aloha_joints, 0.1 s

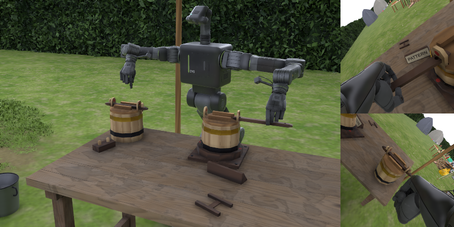R joints 95 72 -81 126 78 -66 31, 421 -234 220, 0 0 -100, 89 45 0, 0, tips 22 44 80, 18 48 125, 6 44 75, -10 40 66, -22 39 60. L joints 109 93 -105 89 85 -52 11, 440 600 174, 6 -4 -100, -97 -24 -4, 7, tips 17 -31 107, 18 -62 108, 6 -45 63, -10 -43 56, -22 -42 51. Torso joints 284. Base. Camera 1708 1061 638, -75 -59 -31, -62 79 0
[1.901, 1.632, -1.830, 1.545, 1.482, -0.905, 0.197, 0.08, 0.017, -0.031, 0.107, 0.018, -0.062, 0.108, 0.006, -0.045, 0.063, -0.010, -0.043, 0.056, -0.022, -0.042, 0.051, 1.652, 1.249, -1.418, 2.196, 1.370, -1.148, 0.540, 0.00, 0.022, 0.044, 0.080, 0.018, 0.048, 0.125, 0.006, 0.044, 0.075, -0.010, 0.040, 0.066, -0.022, 0.039, 0.060, 0.284, 0.000, 0.000, 0.000]

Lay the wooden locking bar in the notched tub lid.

[1.882, 1.615, -1.817, 1.640, 1.404, -0.913, 0.334, 0.00, 0.017, -0.037, 0.104, 0.020, -0.052, 0.102, 0.006, -0.044, 0.063, -0.011, -0.042, 0.056, -0.021, -0.041, 0.051, 1.652, 1.249, -1.418, 2.196, 1.370, -1.149, 0.540, 0.00, 0.022, 0.045, 0.080, 0.017, 0.048, 0.125, 0.006, 0.044, 0.075, -0.010, 0.040, 0.067, -0.022, 0.039, 0.060, 0.284, 0.000, 0.000, 0.000]
